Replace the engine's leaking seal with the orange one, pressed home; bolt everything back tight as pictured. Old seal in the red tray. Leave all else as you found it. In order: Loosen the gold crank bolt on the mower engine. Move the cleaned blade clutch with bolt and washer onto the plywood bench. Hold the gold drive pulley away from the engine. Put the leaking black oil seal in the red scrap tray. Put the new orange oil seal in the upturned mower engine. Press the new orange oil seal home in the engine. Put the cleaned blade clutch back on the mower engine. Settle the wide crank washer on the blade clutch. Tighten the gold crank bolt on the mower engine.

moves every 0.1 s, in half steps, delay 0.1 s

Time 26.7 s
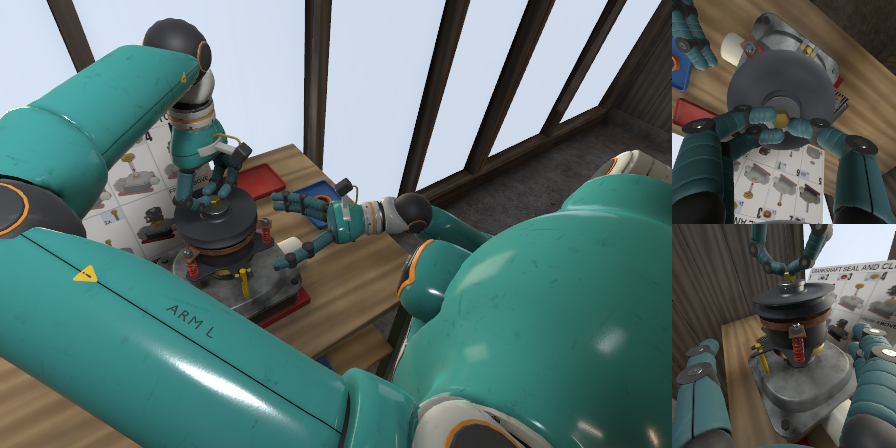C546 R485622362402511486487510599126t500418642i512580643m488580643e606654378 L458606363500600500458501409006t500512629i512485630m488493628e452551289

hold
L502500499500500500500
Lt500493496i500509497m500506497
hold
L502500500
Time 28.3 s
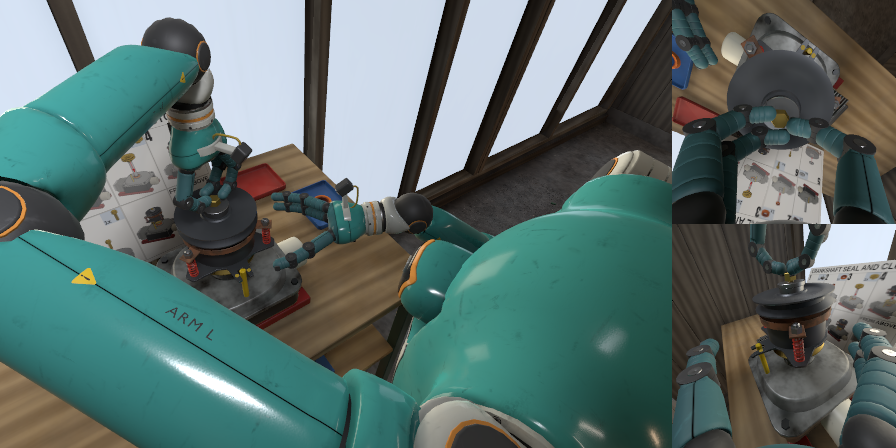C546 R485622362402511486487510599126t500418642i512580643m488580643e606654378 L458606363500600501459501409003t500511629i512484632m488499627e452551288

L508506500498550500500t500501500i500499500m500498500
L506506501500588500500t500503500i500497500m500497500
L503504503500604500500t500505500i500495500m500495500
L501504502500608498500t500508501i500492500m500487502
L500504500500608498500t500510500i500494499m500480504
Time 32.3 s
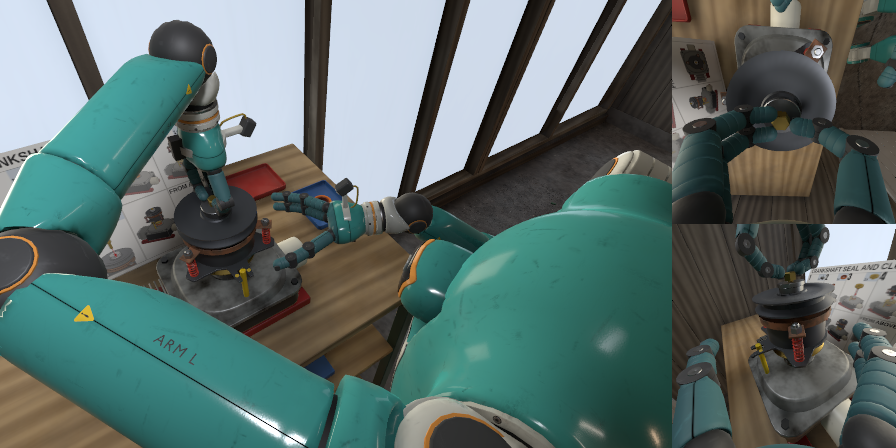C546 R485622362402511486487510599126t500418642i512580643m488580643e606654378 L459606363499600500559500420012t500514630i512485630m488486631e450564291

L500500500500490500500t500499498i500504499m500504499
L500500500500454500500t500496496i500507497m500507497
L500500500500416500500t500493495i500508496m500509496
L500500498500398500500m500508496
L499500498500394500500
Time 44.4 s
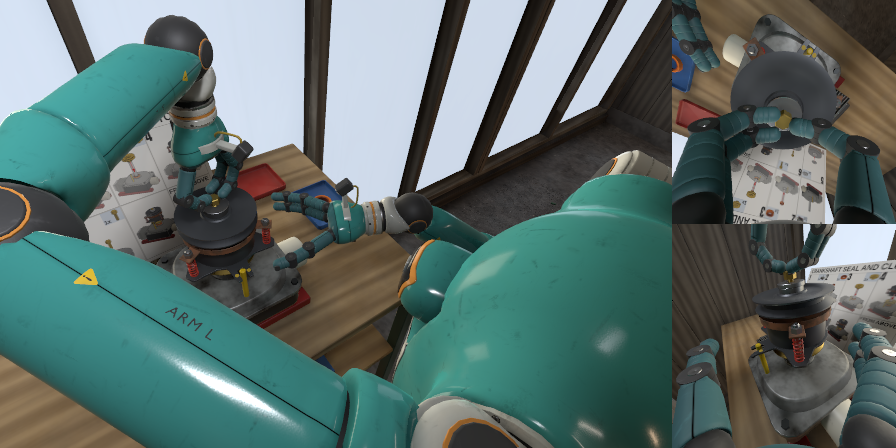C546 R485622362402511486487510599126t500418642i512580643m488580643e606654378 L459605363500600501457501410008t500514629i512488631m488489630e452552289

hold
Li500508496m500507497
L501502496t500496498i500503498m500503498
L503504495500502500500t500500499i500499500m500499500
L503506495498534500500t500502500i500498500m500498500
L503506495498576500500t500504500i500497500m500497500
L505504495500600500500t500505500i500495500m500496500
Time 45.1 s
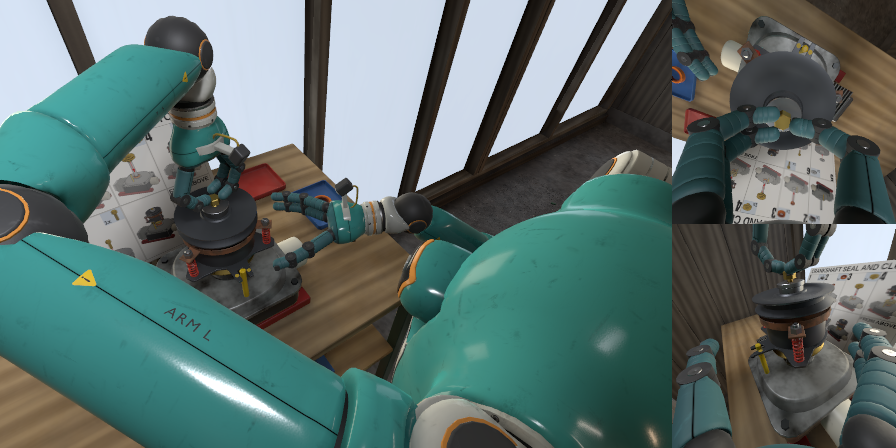C546 R485622362402511486487510599126t500418642i512580643m488580643e606654378 L459606363500600500441501419010t500515629i512487631m488488630e451553289

L505502497500608500500t500507500i500492500m500492500
L500500498500610498500t500505500m500491500
L500498500500608498500m500493500
L500500500500606500500m500498500
L500500500502606500500
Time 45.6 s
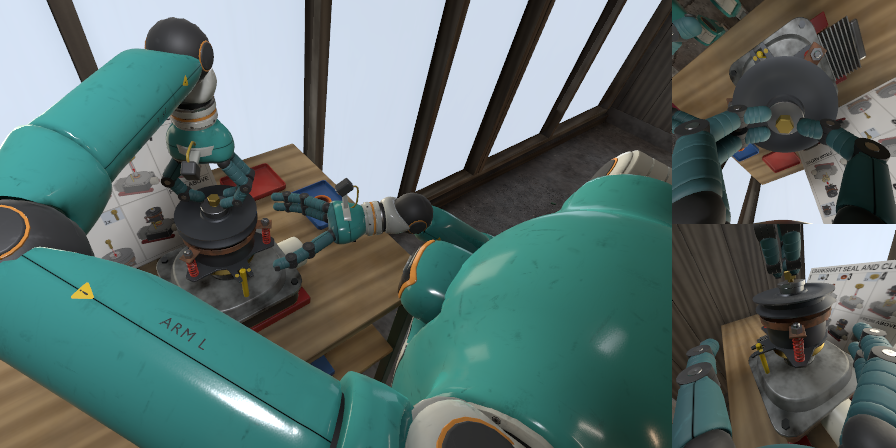C546 R485622362402511486487510599126t500418642i512580643m488580643e606654378 L459606363501600500400501505026t500522629i512479631m488478630e451556289

L500500500500606498500
L500500500500608500500
L500502500502608500500
L500500500500608498500
L500500500500606498500
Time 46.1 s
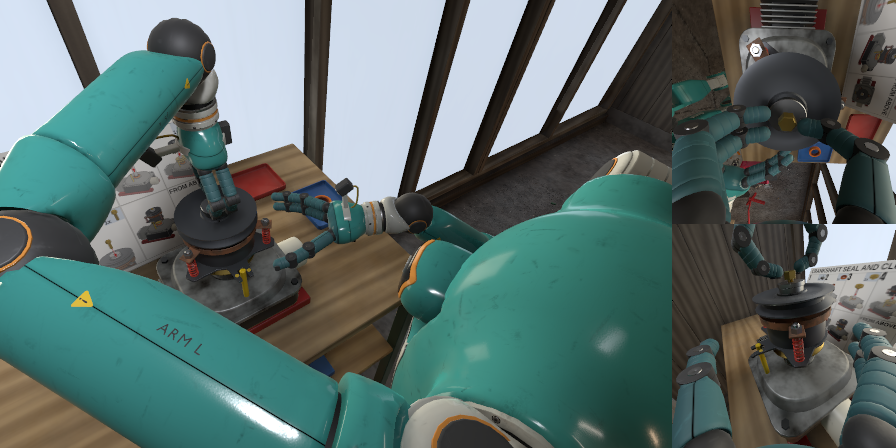C546 R485622362402511486487510599126t500418642i512580643m488580643e606654378 L459606363500600500451500587026t500522629i512479631m488479630e450559290

L500500500500606500500
L500500500502606500500
L502500500500606498500
L500500500500608500500
L500500502502608500500
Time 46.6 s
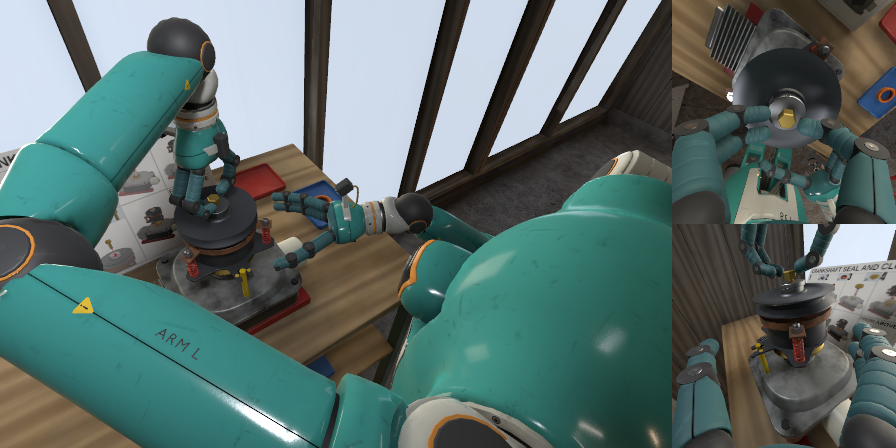C546 R485622362402511486487510599126t500418642i512580643m488580643e606654378 L459606363500600499547501588026t500522629i512479631m488479630e450562290

L500500500500606498500
L500500500500606498500
L500500500500608500500
L500502500500608500500
L500500500500606498500
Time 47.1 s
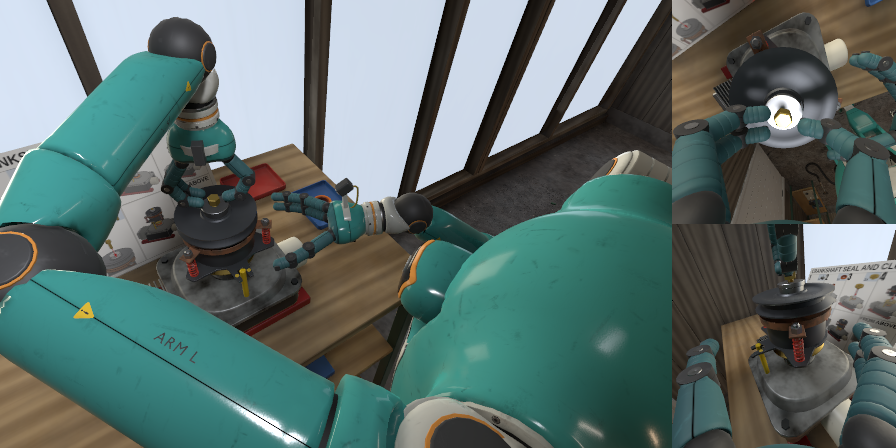C546 R485622362402511486487510599126t500418642i512580643m488580643e606654378 L459606363499600500600501507026t500522629i512479631m488479630e450563291

L500500500502606499500
L500500500502606500500
L500500500500606500500
L500500500500576500500
L500500500500532500500
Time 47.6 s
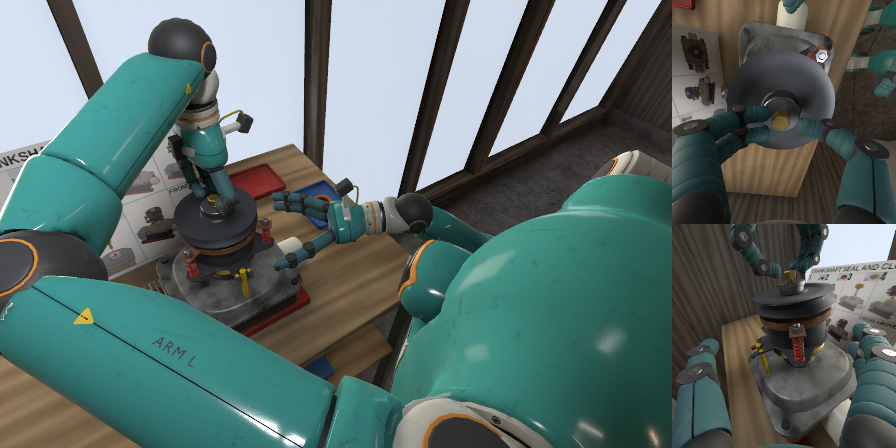C546 R485622362402511486487510599126t500418642i512580643m488580643e606654378 L459606363500600500562501422026t500522629i512479631m488479630e449565291

hold
hold
Lt500494500i500506499m500505500
L500500500500498500500
hold
L500500500500498500500t500497500i500505500m500505500
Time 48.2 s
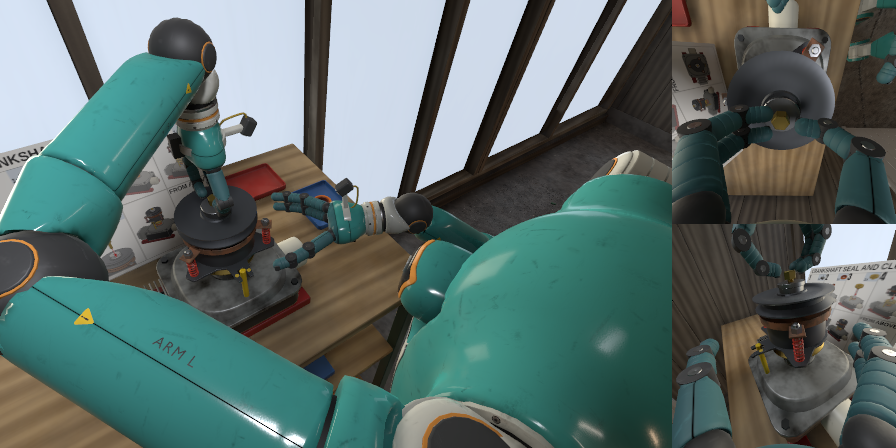C546 R485622362402511486487510599126t500418642i512580643m488580643e606654378 L459606363499600500557501418019t500518629i512483631m488482630e449565291

L500500500500496500500i500505500
Lt500498500i500505500m500505500
L500502500500498500500t500497500i500499500m500500501
L500502498t500496500m500499500
L500502498500498500500t500501500i500501500m500501500
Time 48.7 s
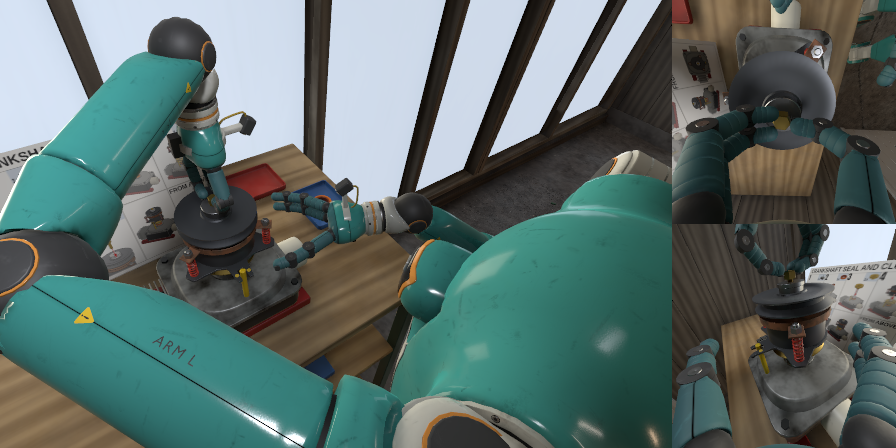C546 R485622362402511486487510599126t500418642i512580643m488580643e606654378 L459606363499600501559501419011t500515629i512487631m488486631e449565291

L500500500500490500500t500499498i500505498m500505498
L500500500500454500500t500496496i500509496m500508496e500490498
L500500498498416500500t500493496i500509496m500508496
L501500496498396500500m500508496
L499500496500392500500m500509496
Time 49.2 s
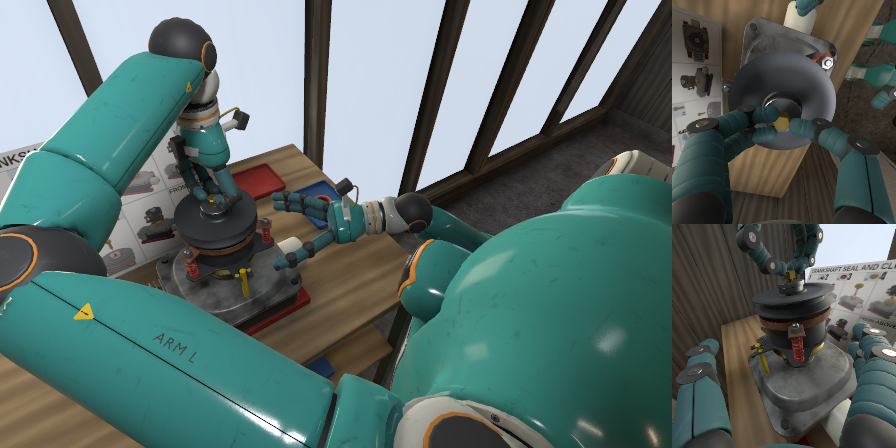C546 R485622362402511486487510599126t500418642i512580643m488580643e606654378 L459606363500600500582500443010t500514628i512487631m488486631e450564291

L499500496500394502500
L499500496498394501500
L500500494498392500500t500493496
L500500494500392500500
L500502492500392502500
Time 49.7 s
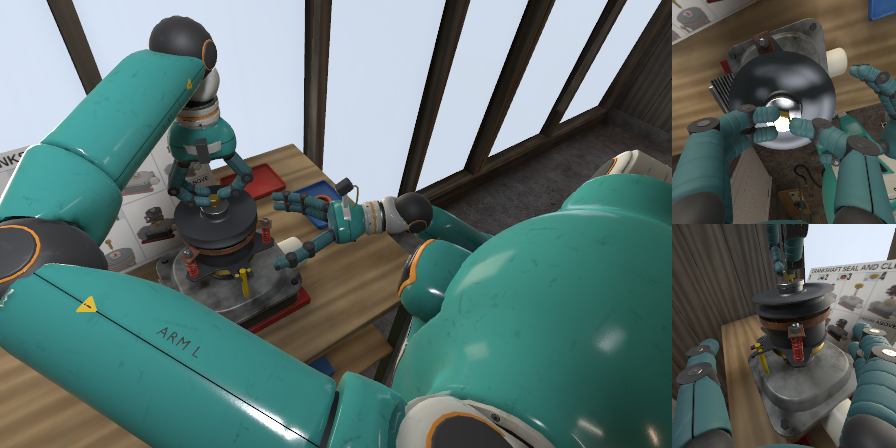C546 R485622362402511486487510599126t500418642i512580643m488580643e606654378 L459606364500600500593500538010t500514629i512488631m488486631e450563291

L500502492498392501500
L500502494498392500500m500504498
L501502494498392500500
L500502494498392501500e500486494
L500502492498394501500
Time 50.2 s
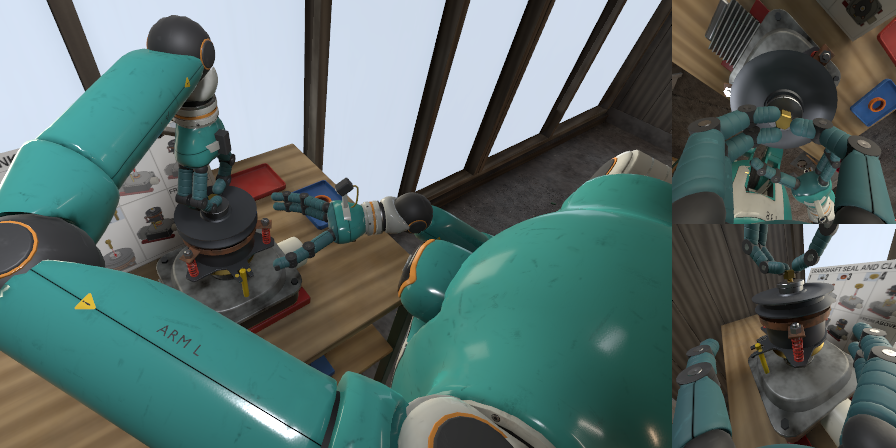C546 R485622362402511486487510599126t500418642i512580643m488580643e606654378 L459605364500600500518500598008t500515629i512488631m488491629e450561291

L502502492498392501500
L502502492500392500500m500501499
L502502492500392500500
L502502492498394500500
L501502494498394500500
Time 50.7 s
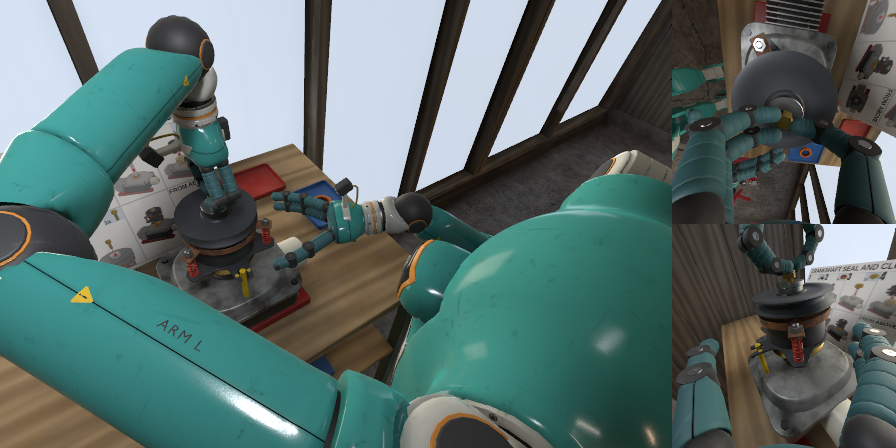C546 R485622362402511486487510599126t500418642i512580643m488580643e606654378 L459605364500600501427500568008t500515629i512489631m488491629e450558290

L501502494498392501500
L502502492498392501500
L502502492498394500500
L502502492498394500500
L504502493498392500500
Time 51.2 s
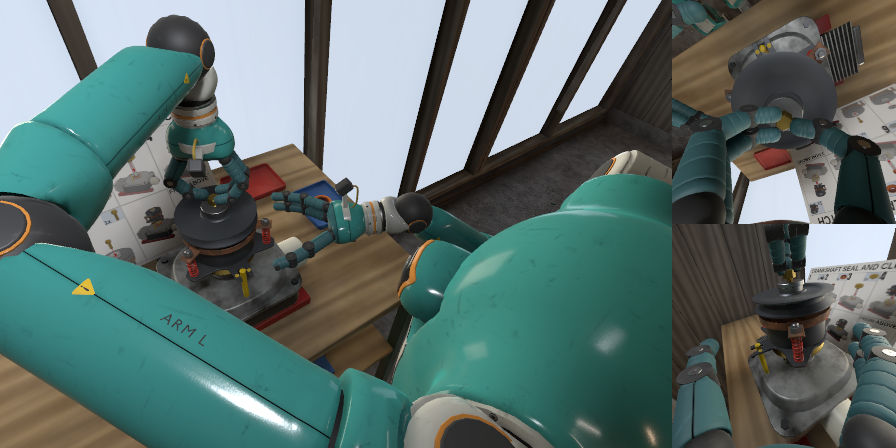C546 R485622362402511486487510599126t500418642i512580643m488580643e606654378 L459605364500600500403500476008t500514629i512489631m488489629e451556290

L503502495500392500500
L503502495500400500500e503484495
L503502495498438500500
L503504495498476500500
Li500507495m500505499
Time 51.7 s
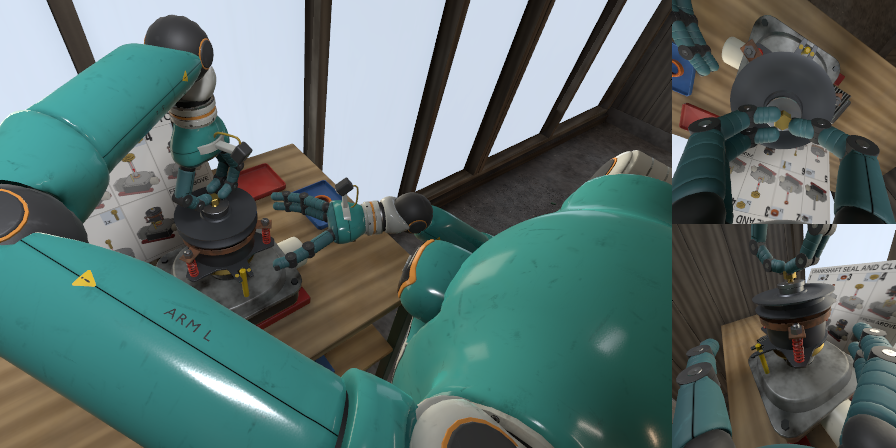C546 R485622362402511486487510599126t500418642i512580643m488580643e606654378 L459605363500600501455501411008t500513629i512488631m488488630e451553289

hold
L500500498500500500500
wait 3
L500500500
hold
hold
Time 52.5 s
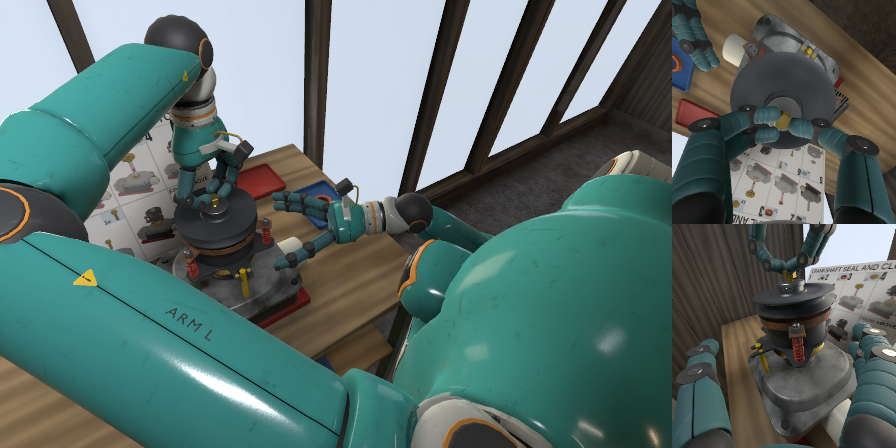C546 R485622362402511486487510599126t500418642i512580643m488580643e606654378 L459605363500600501457501410008t500513629i512488631m488488630e451552289

hold
Lm500504499
L500502498500502500500t500497498i500504498m500502500
L503504497500510500500t500501500i500499500m500500501
L503504495498546500500t500502500i500498500m500498500
L503504495498586500500t500503500i500497500m500497500
L503502497500604498500t500505500i500495500m500496499
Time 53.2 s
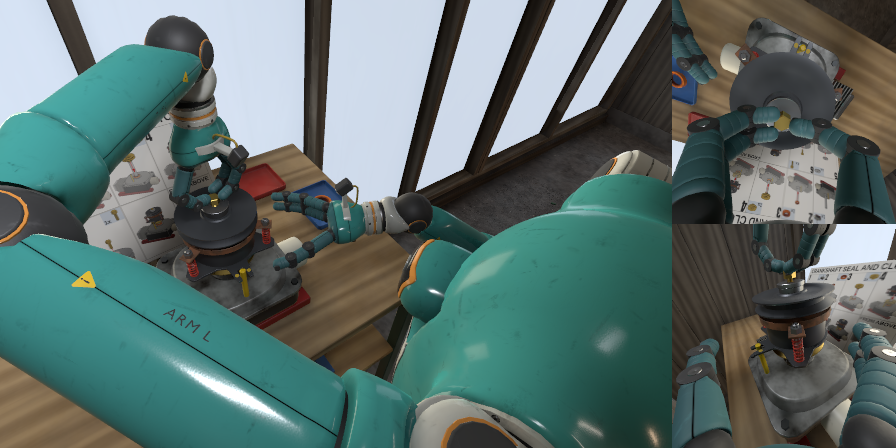C546 R485622362402511486487510599126t500418642i512580643m488580643e606654378 L459605363500600500437500422011t500514628i512487631m488486631e451553289

L502500499500608498500t500507501i500492500m500493500
L502500499500608500500m500493500
L502500500500608500500m500496501
L500500502500608498500m500499500
L500500502500608498500
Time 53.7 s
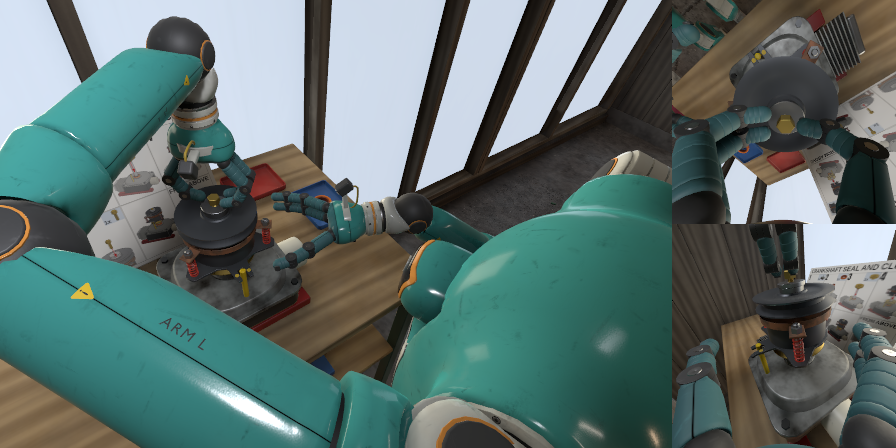C546 R485622362402511486487510599126t500418642i512580643m488580643e606654378 L459605363500600500401500512025t500521629i512479631m488479631e451556289

L500500500502606500500
L500500500502606500500
L498500500500606500500
L500500500500606498500
L500500500500608498500
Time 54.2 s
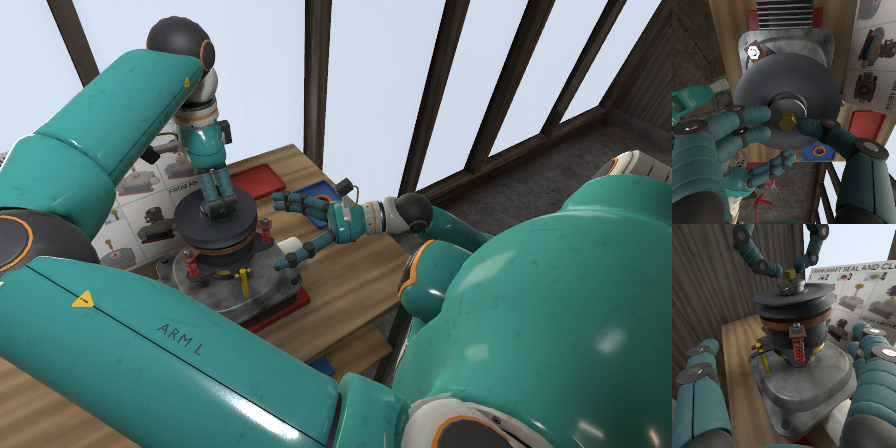C546 R485622362402511486487510599126t500418642i512580643m488580643e606654378 L459605363500600499456500590026t500522630i512479631m488479630e450559290

L500500500500608500500
L500500500500606500500
L502502500500606498500
L500500500502606499500
L500500500502608500500
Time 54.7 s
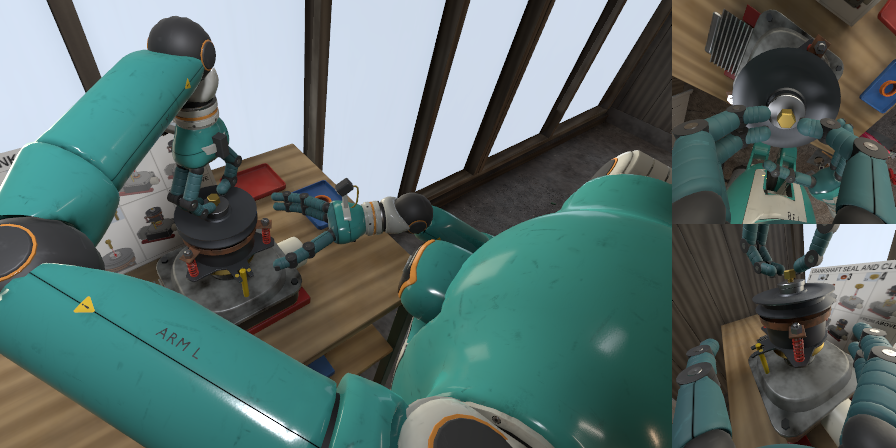C546 R485622362402511486487510599126t500418642i512580643m488580643e606654378 L459606363500600499552500585026t500522630i512479631m488479630e450562291

L500500500500608500500
L502500500500606498500
L500500500500606498500
L498500500500608500500
L500500500502608500500
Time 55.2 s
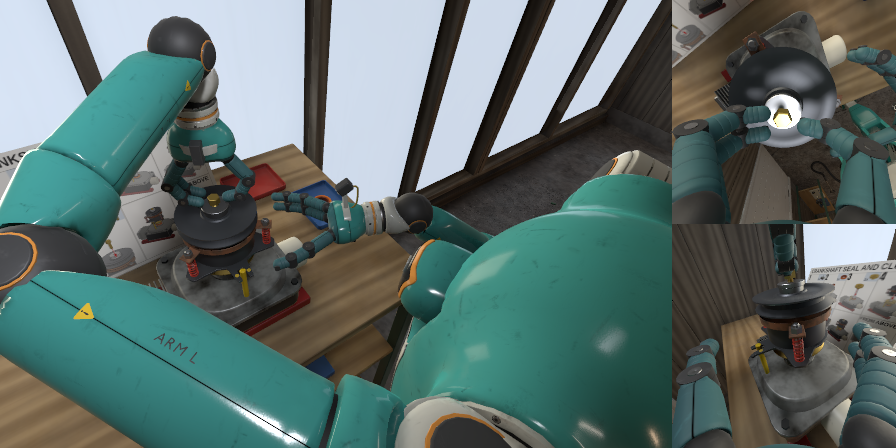C546 R485622362402511486487510599126t500418642i512580643m488580643e606654378 L459605363500600500600500501026t500522630i512479631m488479630e450564291

L500500500502606499500
L500500500500606498500
L500500500500600500500
L500500500500562500500
L500500500500522500500
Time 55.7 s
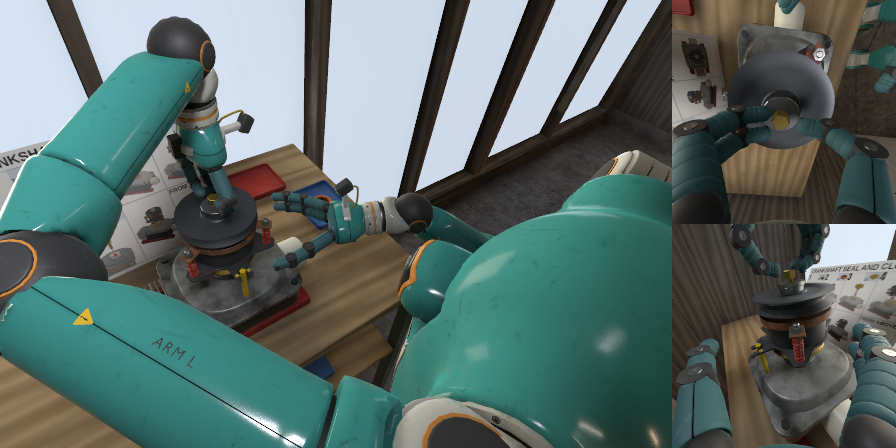C546 R485622362402511486487510599126t500418642i512580643m488580643e606654378 L459605363500600501560501420026t500522630i512479631m488479630e449565291

hold
hold
Lt500495500i500505500m500504500
L500500500500498500500t500494500m500505500
Li500505500m500505500
L500500500500498500500t500497500i500505500m500505500
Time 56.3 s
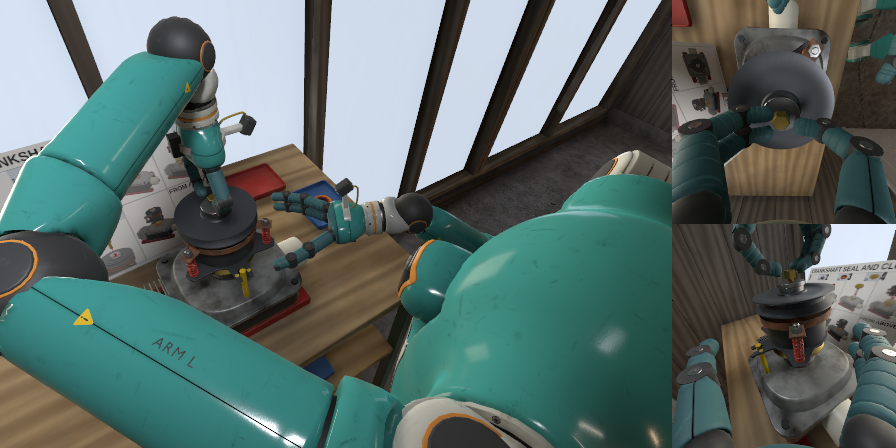C546 R485622362402511486487510599126t500418642i512580643m488580643e606654378 L459605363500600501557501418018t500517630i512483631m488483631e449565291

L500500500500496500500t500498500i500505500m500505500
Lt500497500i500505500m500505500
L500500500500498500500t500497500i500500499m500501500
L500502498t500496500m500499500
L500502498500498500500t500499499i500503499m500502499
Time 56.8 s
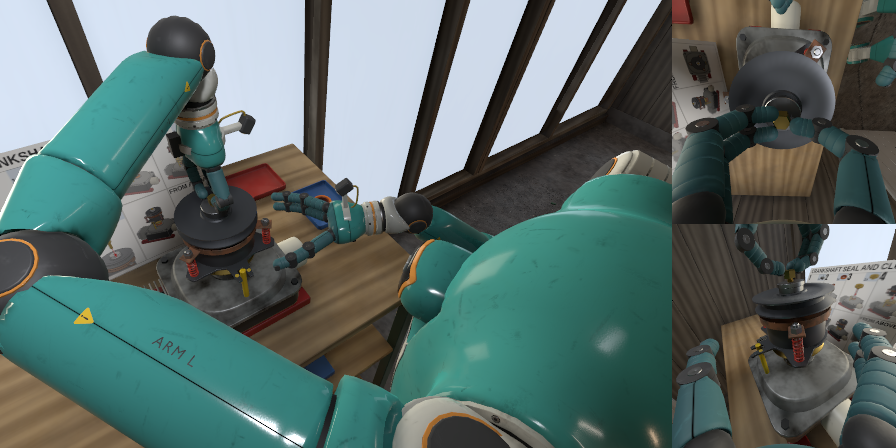C546 R485622362402511486487510599126t500418642i512580643m488580643e606654378 L459605363500600501559501419011t500514630i512486631m488486631e449565291

L500502498500490500500t500497497i500507497m500506497
L500502500498454500500t500494495i500510496m500509495e500490498
L500500498498416500500m500509495
L500500498500396502500
L499500496500392502500
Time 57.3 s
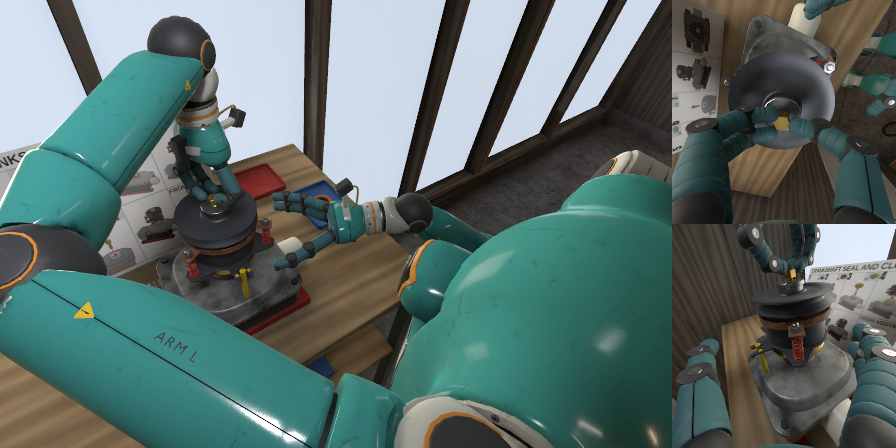C546 R485622362402511486487510599126t500418642i512580643m488580643e606654378 L459605363500600500587500451010t500513629i512487631m488486631e450564291

L499500496500392500500
L499500496498392500500
L500500494498392500500
L500500494498392501500
L500502494498394501500
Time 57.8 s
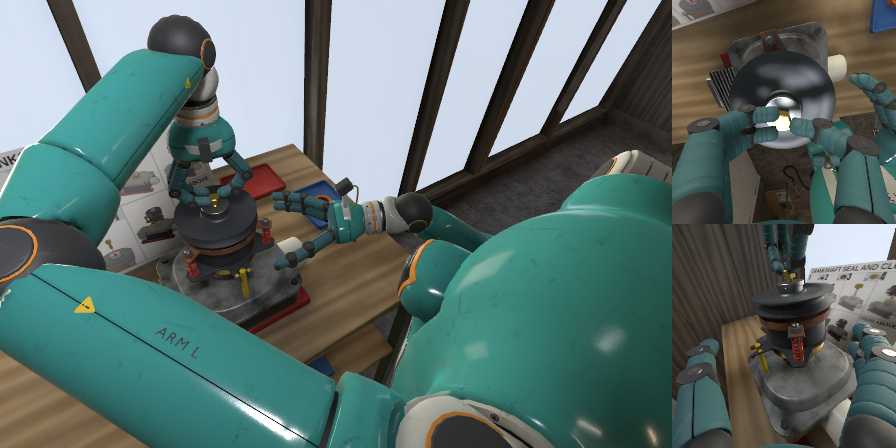C546 R485622362402511486487510599126t500418642i512580643m488580643e606654378 L459605364500600500588500547010t500514629i512488631m488487631e450562291

L500502494500392502500
L500502494500392502500m500503499
L500502494498392500500
L500502494498392500500
L500502494498392501500
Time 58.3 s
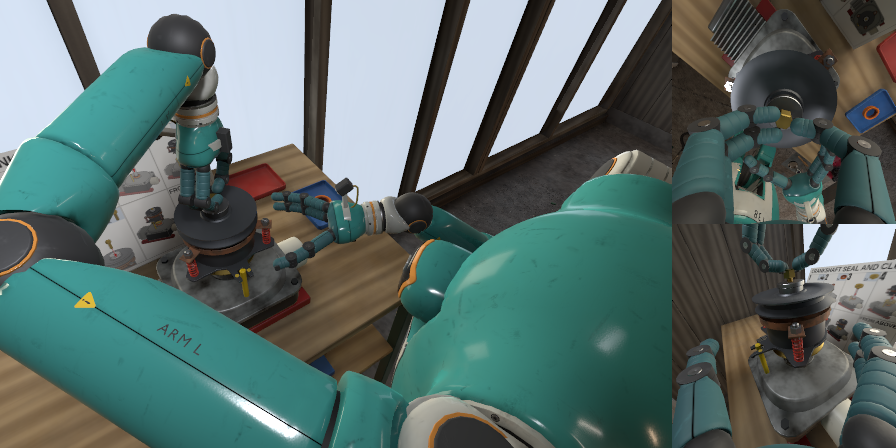C546 R485622362402511486487510599126t500418642i512580643m488580643e606654378 L459605364500600500508500600008t500515629i512488631m488491629e450561291

L500502492498392501500
L500502492500392500500e500486494
L500502492500392500500
L500502492498392501500
L501502494498392501500
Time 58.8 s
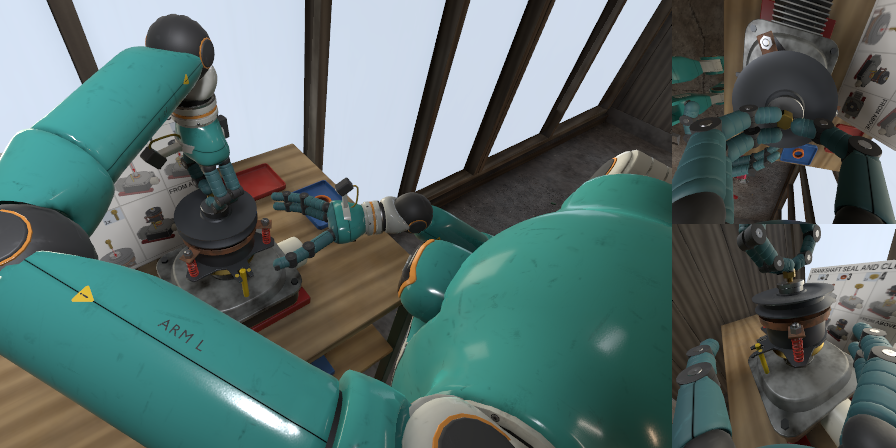C546 R485622362402511486487510599126t500418642i512580643m488580643e606654378 L459605363500600501421500561008t500515629i512490630m488491629e450558290

L501504494498394500500
L501502494498392500500t500491495i500504497
L501502494498392500500
L502504492498392500500
L502502492500394500500
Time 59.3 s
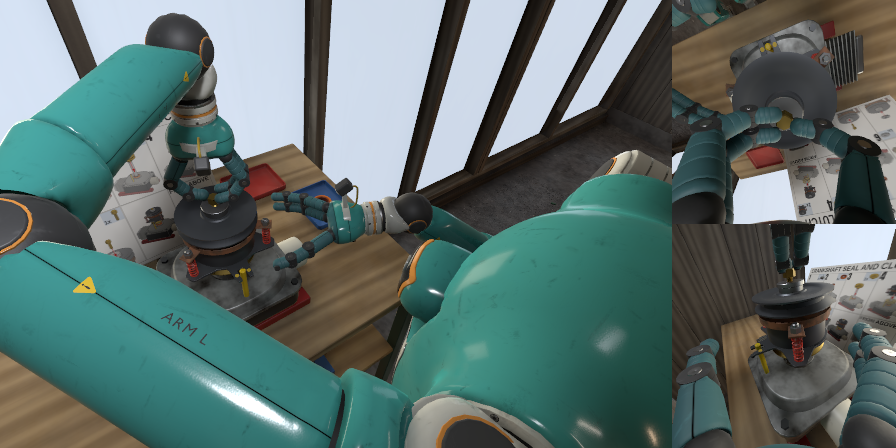C546 R485622362402511486487510599126t500418642i512580643m488580643e606654378 L459605364500600500406500466008t500515629i512490630m488490629e451556290

L502502492498394501500
L504504493498400501500
L503504495498436500500
L503504495500476500500
L503504495500496500500
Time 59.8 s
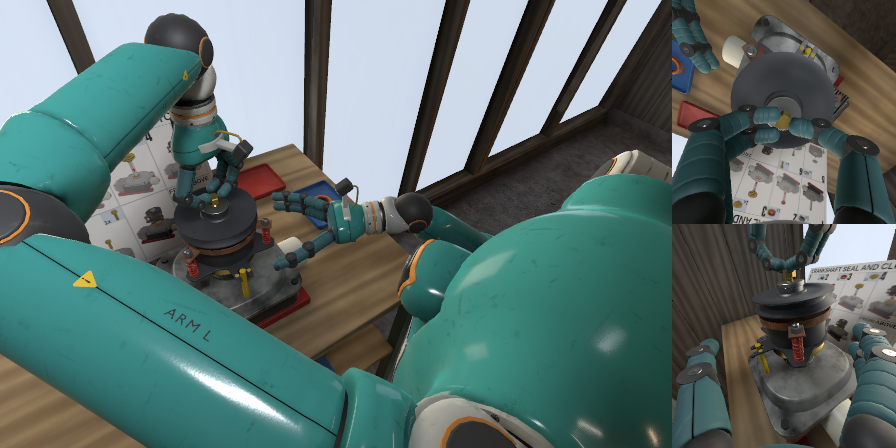C546 R485622362402511486487510599126t500418642i512580643m488580643e606654378 L459605363500600500456500410008t500513629i512489630m488488629e451553289

hold
L500500498500500500500
hold
Li500507496
hold
L500500500
hold
Lt500492495i500508496m500506499
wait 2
L500502498t500496498i500504498m500503499
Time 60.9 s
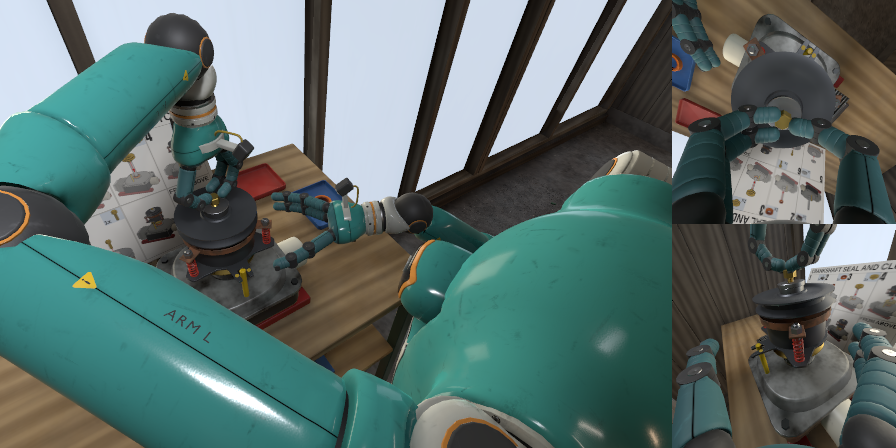C546 R485622362402511486487510599126t500418642i512580643m488580643e606654378 L459605363500600501457501410008t500513629i512489631m488489630e451553289

L503504497498502500500t500500499i500499500m500500499
L503504495498528500500t500502500i500498500m500498500
L503504495499568498500t500503500i500496500m500497500
L503502497500594498500t500505500i500495500m500496500
L503502497500602500500t500507500i500492500m500493500
L502500499500604500500m500492500
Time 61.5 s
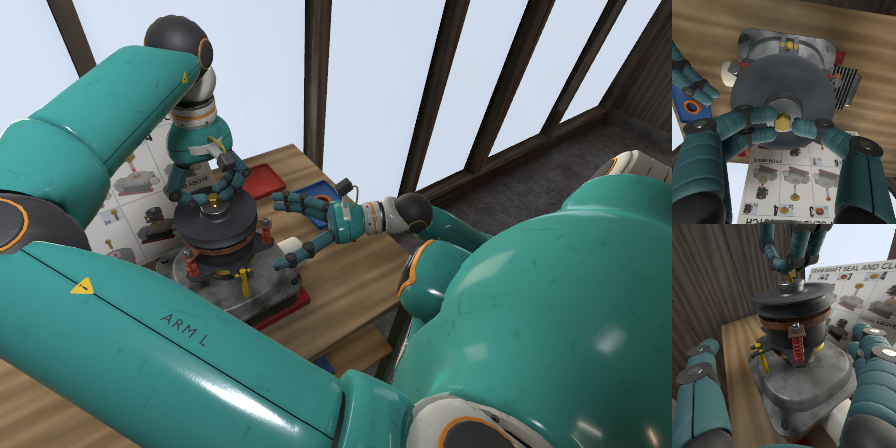C546 R485622362402511486487510599126t500418642i512580643m488580643e606654378 L459605363500600500418501443016t500517629i512485631m488485630e451555289

L502500500500602498500m500495501
L500500500500600498500t500501501m500498501
L500502500500600500500
L500500500502602500500m500501500
L500500500500602500500
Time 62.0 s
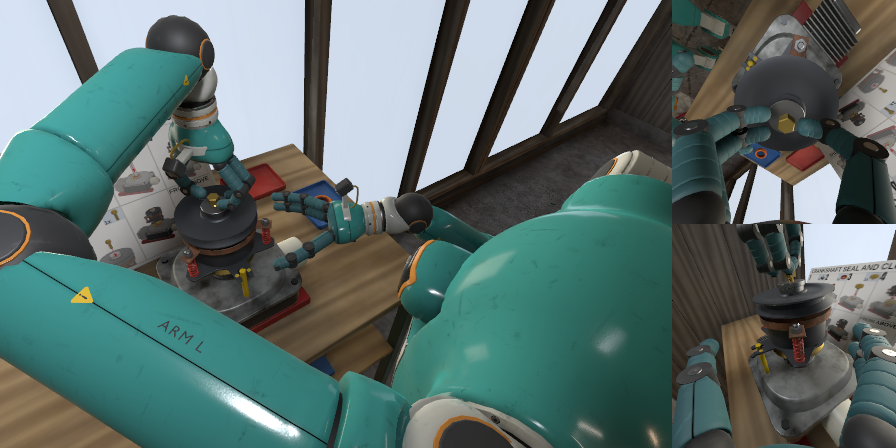C546 R485622362402511486487510599126t500418642i512580643m488580643e606654378 L459605363500600500406500534026t500522630i512479631m488479631e450558290

L500500500500600498500
L500500500500600498500
L500500500500602500500
L500500500502602500500
L500500500500600500500
